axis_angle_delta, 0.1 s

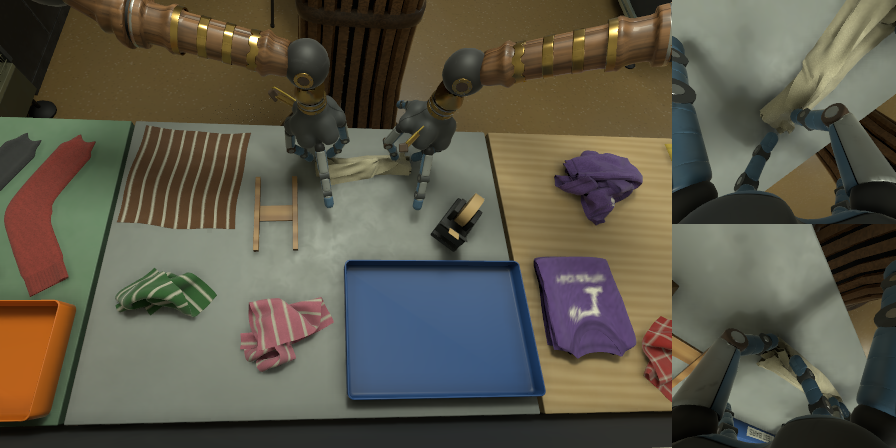R 396 -110 39, 1 11 -99, -17 98 11, 31, tips 0 -25 179, 146 0 157, 0 25 179, -146 0 158. L 390 109 36, 0 -14 -99, 7 -99 14, 34, tips 0 27 179, 146 0 158, 0 -27 179, -146 0 158. Base. Camera 890 -125 800, -37 7 -93, 1 100 7

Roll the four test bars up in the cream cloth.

right position: 0.0 -0.3 0.2; gripper: 3.1; thumb: 0.0 0.0 0.0; index: 0.0 0.0 0.0; middle: 0.0 0.1 0.0; ring: 0.1 0.0 0.1
left position: -0.1 0.2 0.3; gripper: 3.4; thumb: 0.0 0.0 0.0; index: 0.0 0.0 0.0; middle: 0.0 -0.1 0.0; ring: 0.0 0.0 0.0
base: 0.0 0.0 0.0
